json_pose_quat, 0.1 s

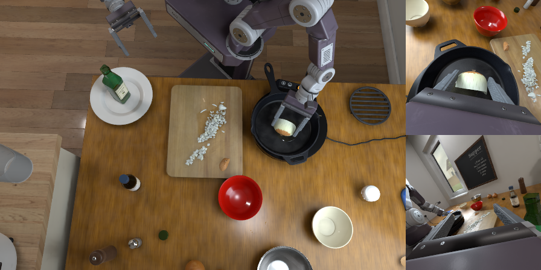R 375 -44 281, 20 98 -7, 95 -21 -21, 110. L 162 524 119, 53 17 -83, 32 -95 1, 80. Camera 635 552 1224, -19 -19 -96, -73 69 1
{"right": {"position": [0.375, -0.044, 0.281], "rotation": [0.485, -0.613, -0.400, -0.479], "gripper": 0.110}, "left": {"position": [0.162, 0.524, 0.119], "rotation": [0.043, -0.944, -0.156, -0.287], "gripper": 0.080}}

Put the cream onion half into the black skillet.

{"right": {"rotation": [0.485, -0.613, -0.400, -0.480]}, "left": {"position": [0.146, 0.536, 0.095], "rotation": [0.052, -0.940, -0.195, -0.274], "gripper": 0.076}}
